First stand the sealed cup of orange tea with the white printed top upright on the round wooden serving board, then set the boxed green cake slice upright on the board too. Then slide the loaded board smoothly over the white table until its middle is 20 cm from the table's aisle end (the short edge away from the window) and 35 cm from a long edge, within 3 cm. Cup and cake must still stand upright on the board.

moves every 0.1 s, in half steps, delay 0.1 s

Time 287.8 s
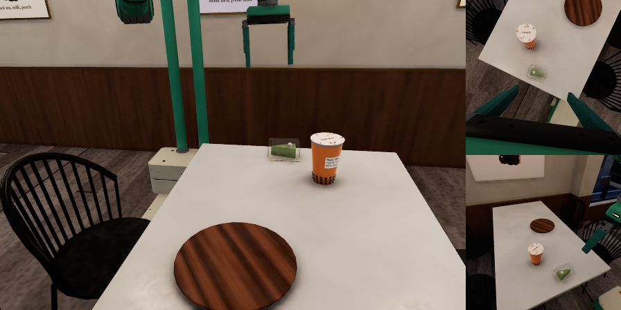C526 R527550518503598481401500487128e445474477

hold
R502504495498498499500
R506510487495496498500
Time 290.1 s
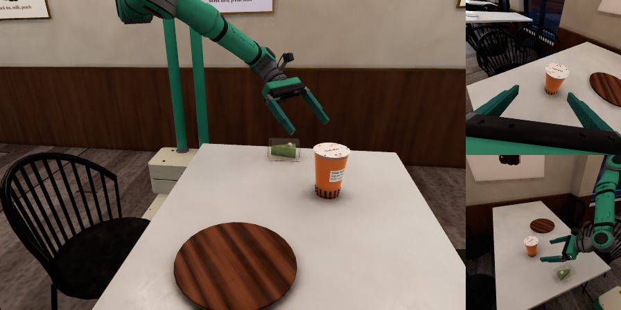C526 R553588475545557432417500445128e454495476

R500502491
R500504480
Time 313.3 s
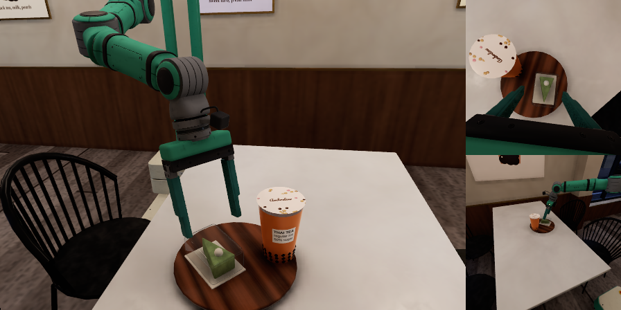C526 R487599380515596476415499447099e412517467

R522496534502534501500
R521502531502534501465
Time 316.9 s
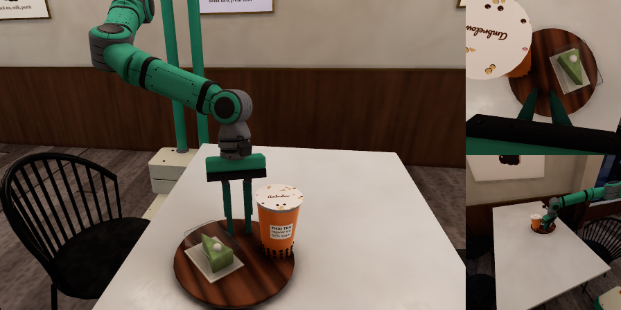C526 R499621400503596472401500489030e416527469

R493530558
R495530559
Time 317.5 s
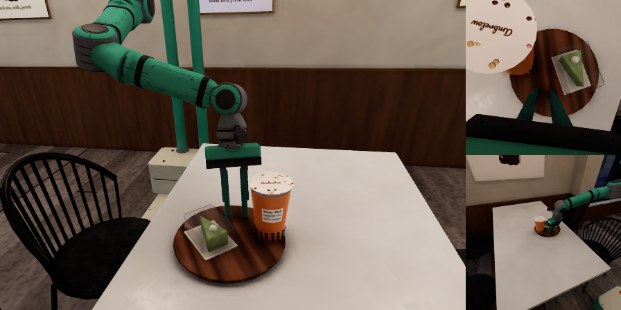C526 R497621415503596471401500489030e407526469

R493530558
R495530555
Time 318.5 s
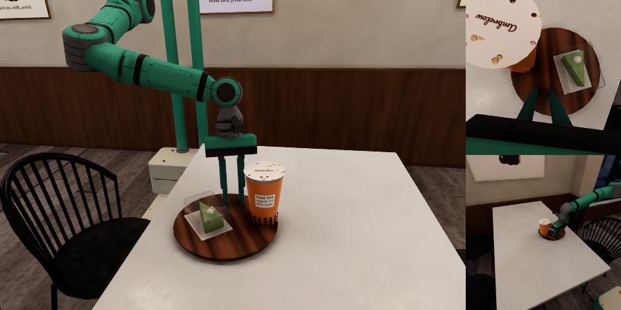C526 R496621428503596474401500489030e403526469

R500494500
hold
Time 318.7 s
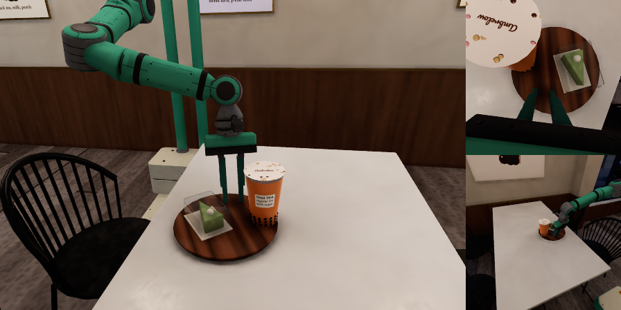C526 R496620428503597474401500489030e403526469

hold
R498488499500504500500
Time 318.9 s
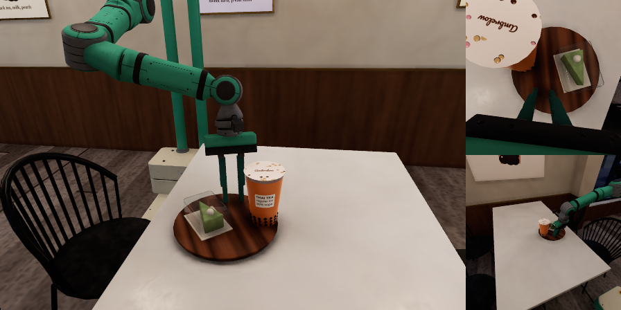C526 R496620428503597474401500489030e403526469

R496474500497508501500
R494454499497516501500
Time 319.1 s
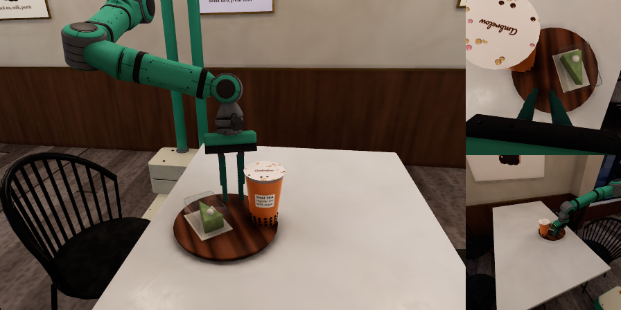C526 R495617428502596473400500492030e402524469

R490438498495524502500
R481430489495528502500
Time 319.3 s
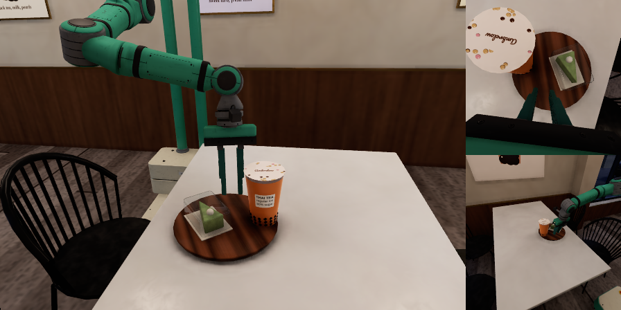C526 R494610428499596471400499501030e402521468

R475434478495530502500
R465452456495532502500
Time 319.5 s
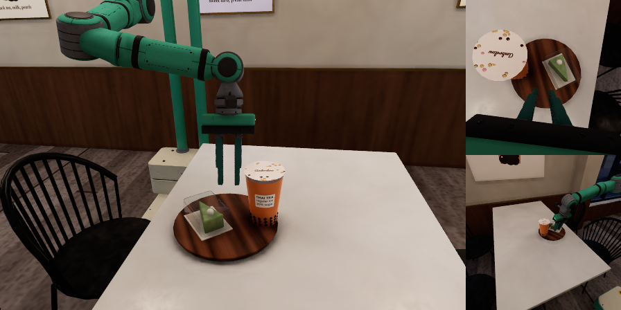C526 R491603426495595470401499513030e402517467

R461474436495532502500
R453488424494534504500
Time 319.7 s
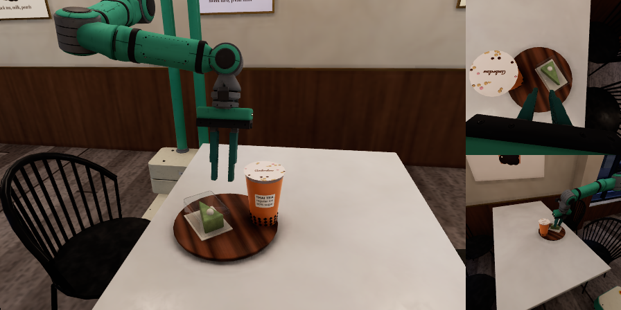C526 R487600419491595469403499525030e402515467

R451496420494534504531
R450500418492534503500
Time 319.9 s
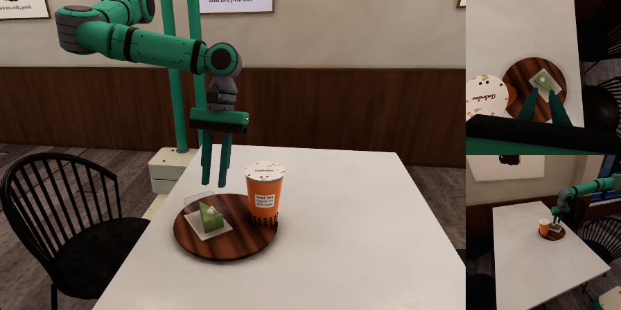C526 R482599410486594469408498538032e403515467

R450502418492534503540
R453504419492534503530
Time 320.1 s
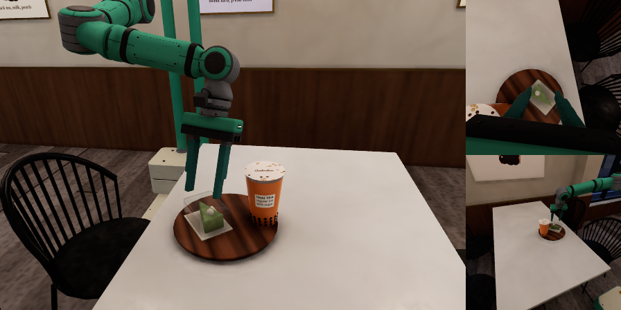C526 R476599400480593469413499550072e406515467

R458510424492532503540
R468530439495520502531
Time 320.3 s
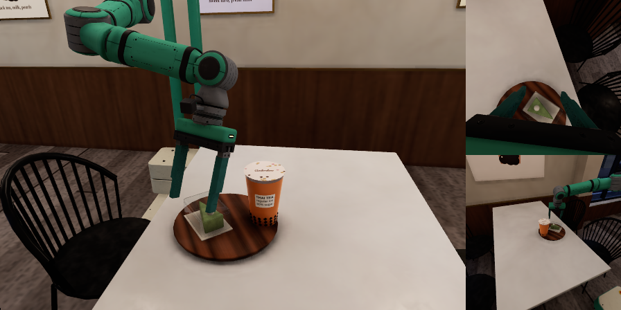C526 R472600392475592469421499561112e410516467

R481552454497508501500
R494566471
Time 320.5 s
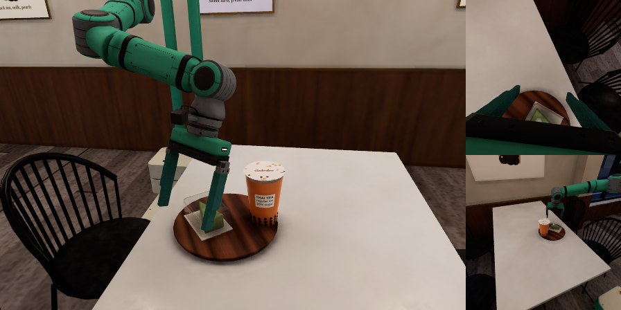C526 R469606386474592470423499564122e414520468

R502566486
R505550494
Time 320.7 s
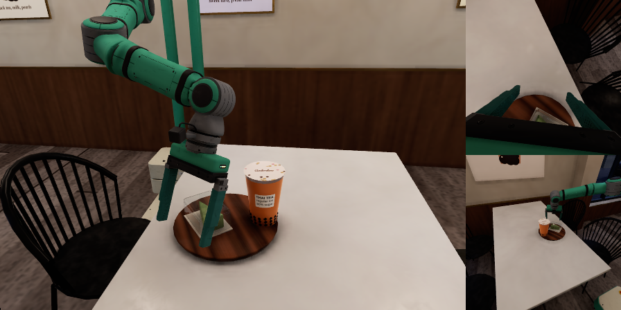C526 R469613385474592470423499564122e418524469

R504528495
R503514499
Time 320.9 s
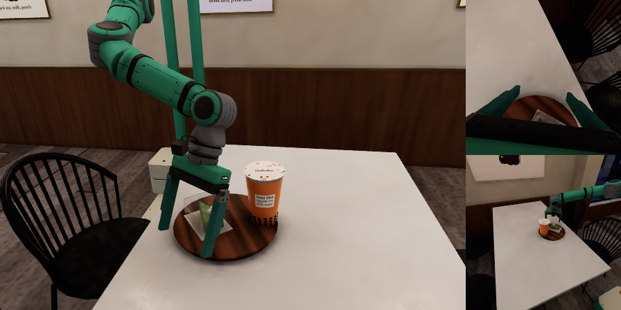C526 R470617384474592469423499564122e420526469

hold
hold
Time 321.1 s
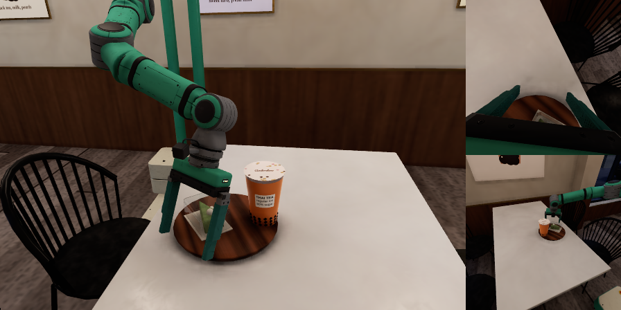C526 R470617384474591469423499564122e420526469

R500500500
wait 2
R500504500
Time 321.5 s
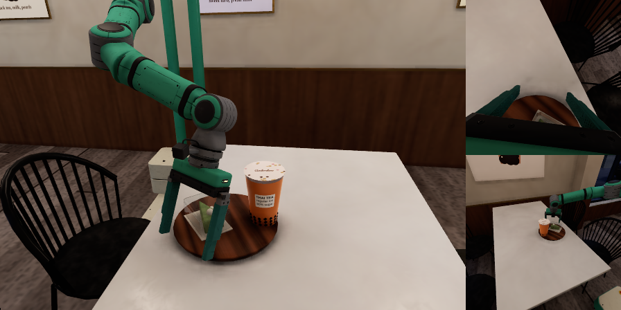C526 R470618384474591469423500564122e419526469

R500510500
R500518500
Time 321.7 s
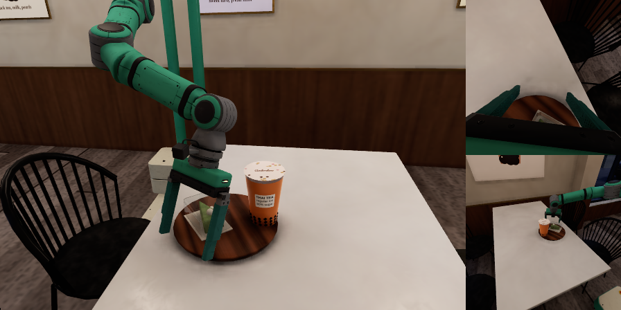C526 R470618384474591469423500564122e420527470

R500522500
R505520504
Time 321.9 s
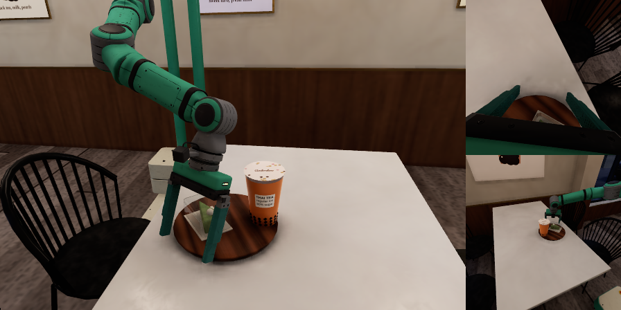C526 R470620384474591469423499564122e421528470

R507512508
R510506511
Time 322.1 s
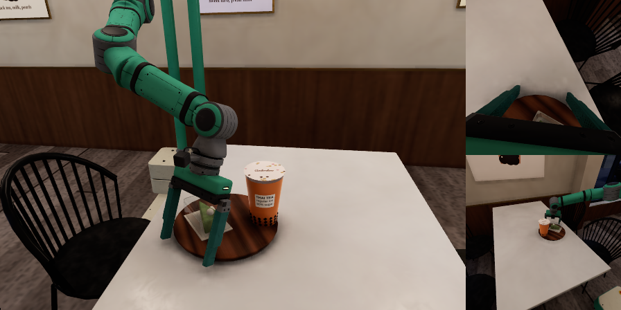C526 R470622385474592469423499564122e421529470

R513502515
R519500522
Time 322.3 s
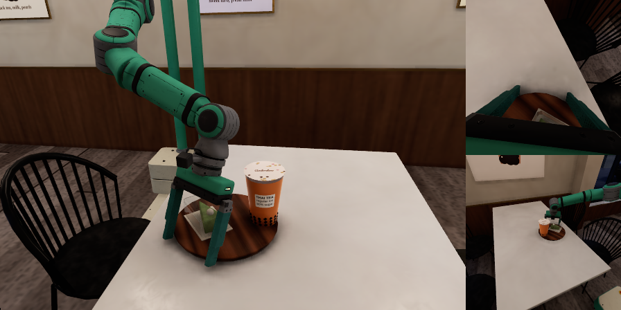C526 R471623386474591469423499564122e421529470

R525500527
R530500536500498500500
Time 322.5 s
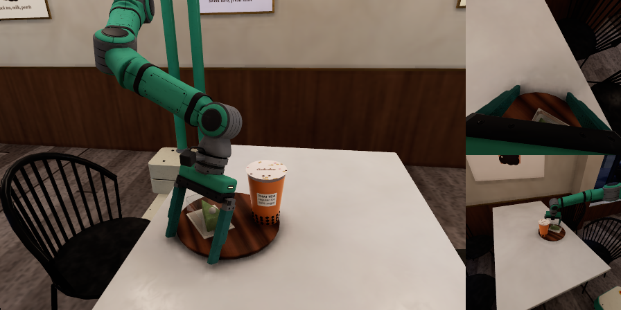C526 R473623388474591469423500564122e421529470

R536500543
R540500547
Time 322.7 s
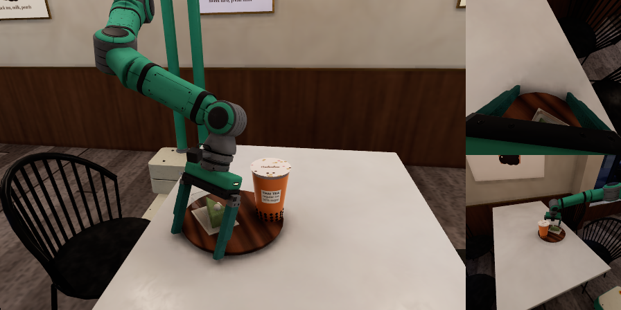C526 R477623393474591468423500563122e421529470

R545500551
R546500554
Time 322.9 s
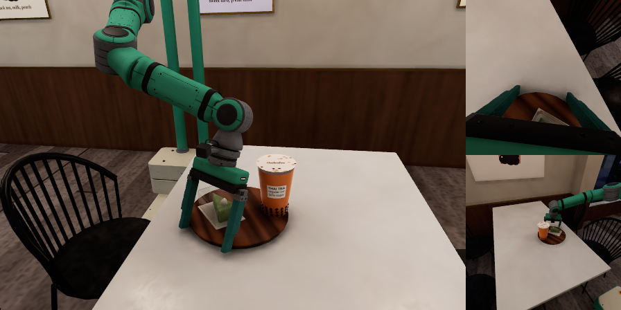C526 R481623398474591468423500563122e422529470

R546502554
R544502553
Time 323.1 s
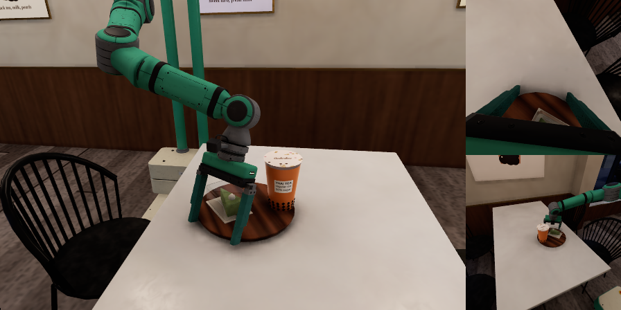C526 R486623404474591468423500563122e424529471

R544502553
R544502553
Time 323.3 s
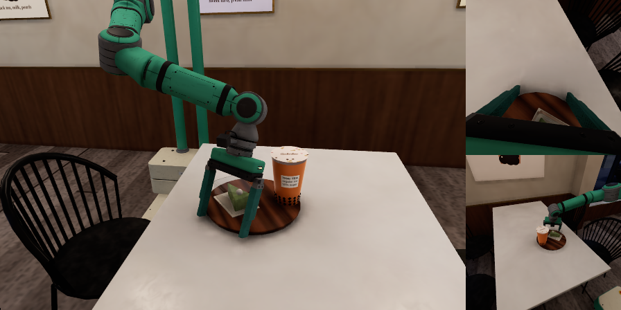C526 R490623409474591468423500563122e425529471

R546502554
R544502553
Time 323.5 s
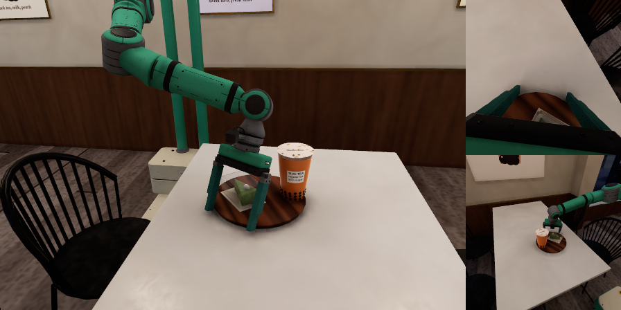C526 R495623415474591468423500563122e428530471

R544502553
R546502554
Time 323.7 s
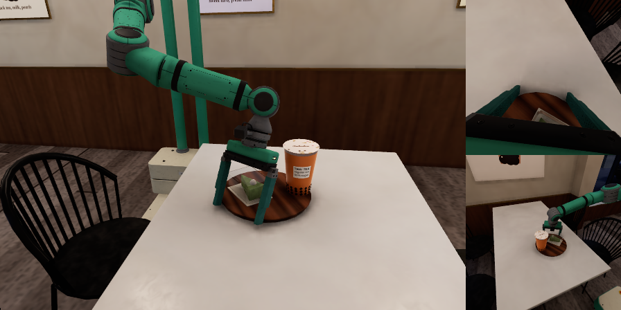C526 R500623420474591468423500563122e431530472

R544500553
R544500553
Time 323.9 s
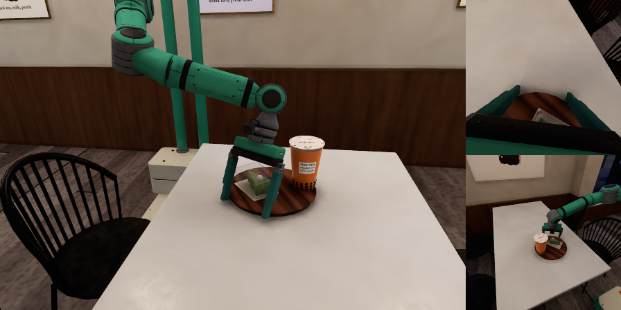C526 R504623426474591468423500563122e434531473

R544502553
R544502553
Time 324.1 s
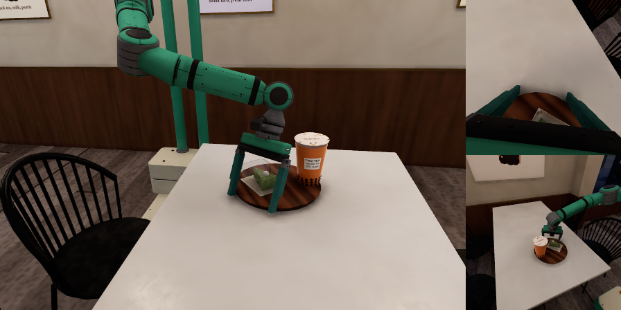C526 R509623432474591468423500564122e437531474

R544502553
R541502550
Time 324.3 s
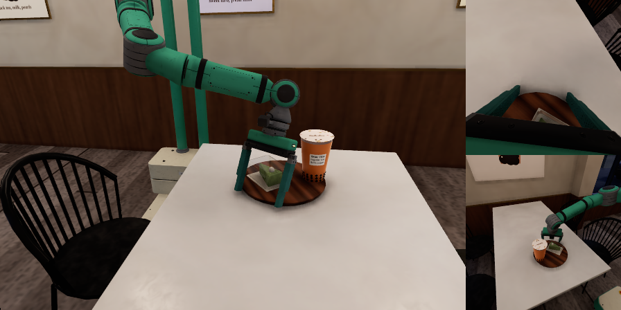C526 R514623438474591468423500564122e441532475

R536502545
R529502537
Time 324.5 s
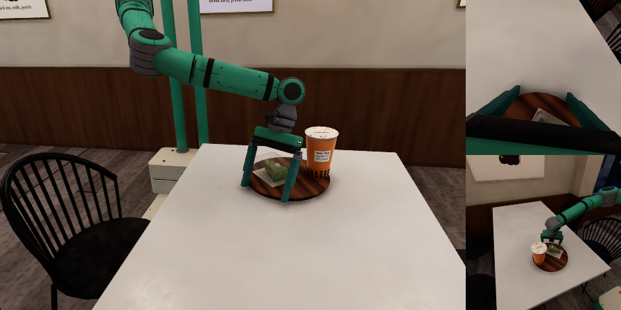C526 R518623443474591468423500564122e444532477

R524502529
R517502521
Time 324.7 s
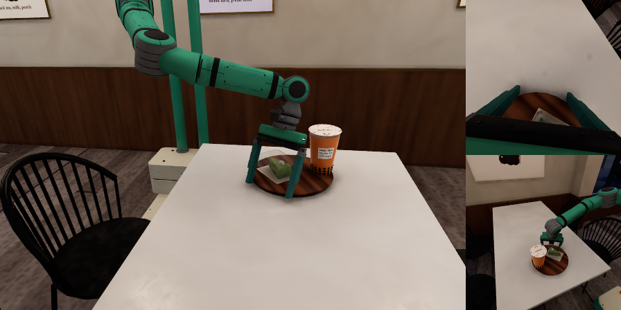C526 R521623447474591468423500564122e447532478

R511502514
hold
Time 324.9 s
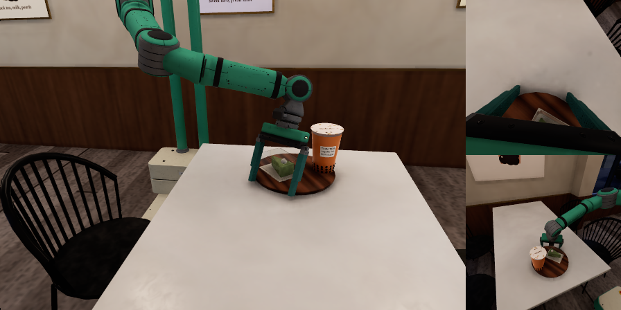C526 R522623448474591468423500564122e448532478

hold
hold
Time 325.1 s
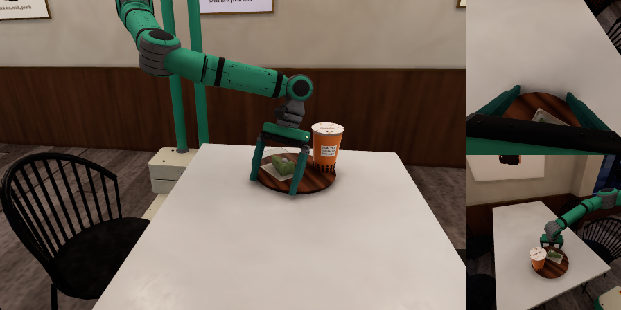C526 R523623449474591468423500564122e448532478

R497496497
R492490490
R483476479
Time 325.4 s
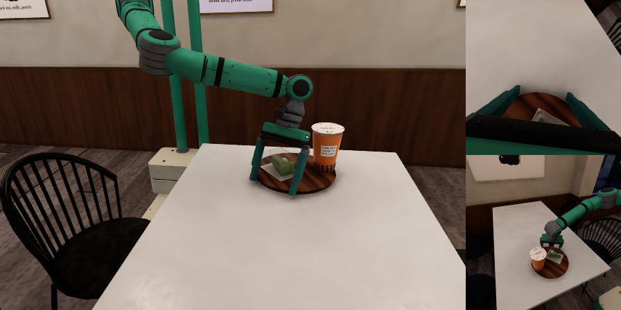C526 R522622448474591468423500563122e447532477

R478462472500500500503
R478440472
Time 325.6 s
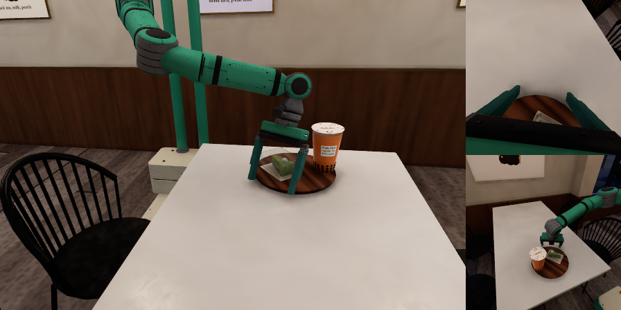C526 R520619446474591468422500563123e444529476

R480422477
R480416477
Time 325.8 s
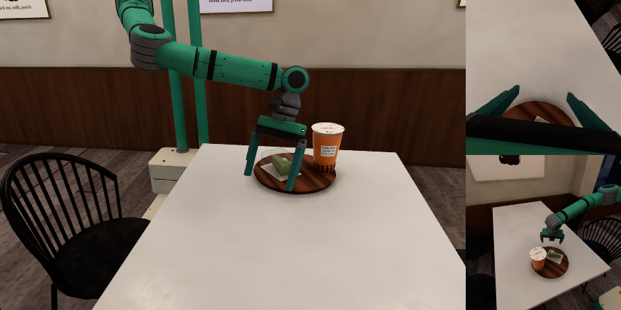C526 R518611443474591468422500563125e441525474

R481418478
R485430480
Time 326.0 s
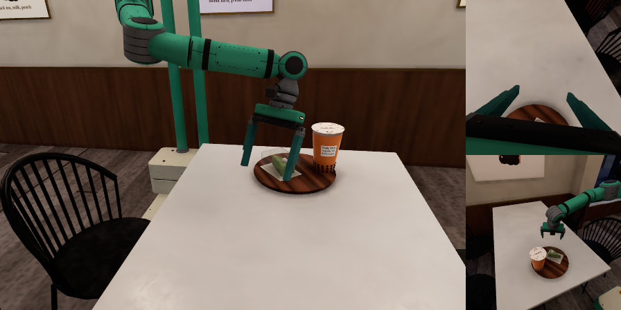C526 R516602440474591468422500563125e438519472

R489444486
R492462490
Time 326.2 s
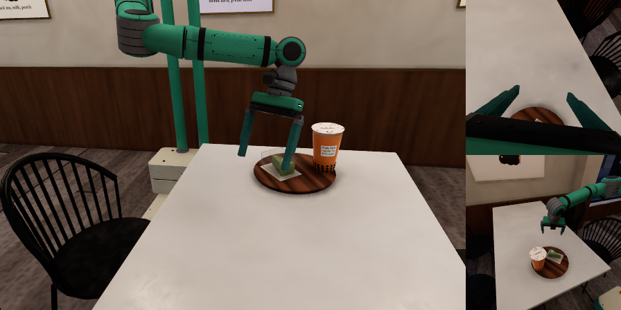C526 R514595438474591468422500563125e437516471

R494476493
hold
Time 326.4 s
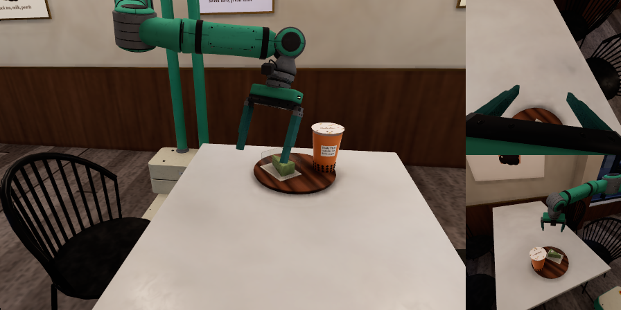C526 R513591437474591468422500563125e436514470

R500498500
hold
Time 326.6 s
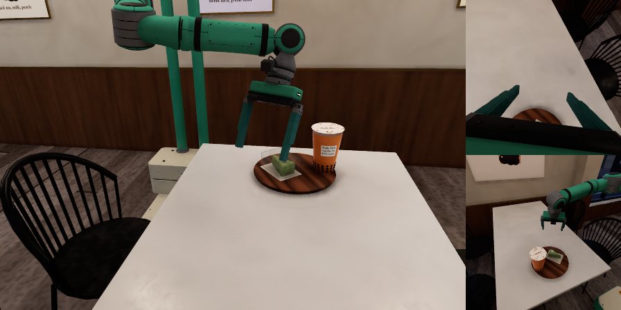C526 R513590437474591468422500563125e436514470

hold
hold
